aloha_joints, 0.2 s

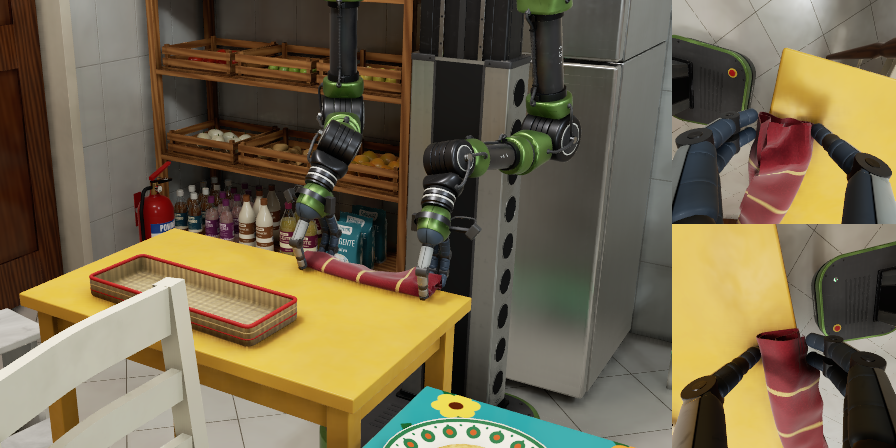R joints -32 -14 114 -27 -66 -138, 409 -76 15, 5 0 -100, -99 11 -5, 49, tips 0 -35 146, 12 32 147, -12 32 147. L joints -12 -21 119 -17 -58 -154, 402 181 15, 5 0 -100, 98 17 5, 58, tips 0 38 146, 12 -36 147, -12 -38 147. Torso joints 646. Base. Camera 1774 865 666, -79 -52 -33, -55 84 0
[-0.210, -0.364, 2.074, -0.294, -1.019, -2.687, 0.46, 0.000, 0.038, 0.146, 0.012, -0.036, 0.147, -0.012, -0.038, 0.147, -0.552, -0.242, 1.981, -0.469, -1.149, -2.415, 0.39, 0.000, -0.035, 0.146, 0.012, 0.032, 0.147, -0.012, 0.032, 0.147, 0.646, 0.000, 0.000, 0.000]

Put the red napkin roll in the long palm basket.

[-0.209, -0.339, 2.065, -0.279, -1.065, -2.703, 0.39, 0.000, 0.033, 0.146, 0.012, -0.031, 0.147, -0.012, -0.033, 0.147, -0.542, -0.230, 1.977, -0.447, -1.171, -2.436, 0.31, 0.000, -0.029, 0.146, 0.012, 0.026, 0.147, -0.012, 0.027, 0.147, 0.646, 0.000, 0.000, 0.000]
